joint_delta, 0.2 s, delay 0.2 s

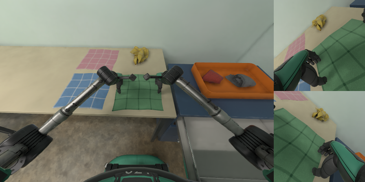R joints 36 32 -42 106 17 -79 45, 534 -129 806, -1 0 -100, 100 -1 -1, 55, tips 15 12 124, 21 82 125, 4 82 125, -13 83 122, -27 85 109. L joints 36 28 -43 105 15 -80 45, 532 104 805, -1 0 -100, -100 1 1, 56, tips 15 -11 125, 21 -82 125, 4 -82 125, -12 -83 121, -28 -85 109. Torso joints 240. Base. Head 0 45. Camera 136 0 1284, 61 0 -79, 0 -100 0

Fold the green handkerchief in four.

R499500499498498503501501t500501500i500500500m500500500r500500500l500500500 L498501499500498502501501t500500500i500500500m500500500r500500500l500500500
